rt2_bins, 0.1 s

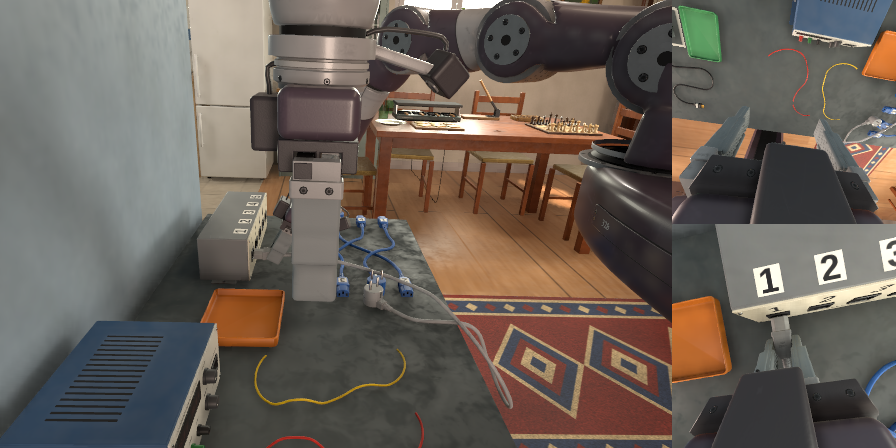R 506 -547 46, 46 -1 -89, 1 -100 2, 23. L 412 -35 299, 0 0 -100, 0 -100 0, 94. Camera 407 274 444, -2 -93 -37, -100 1 4

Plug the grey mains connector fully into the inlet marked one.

0 130 128 128 128 128 128 252 128 128 128 128 128 128 0
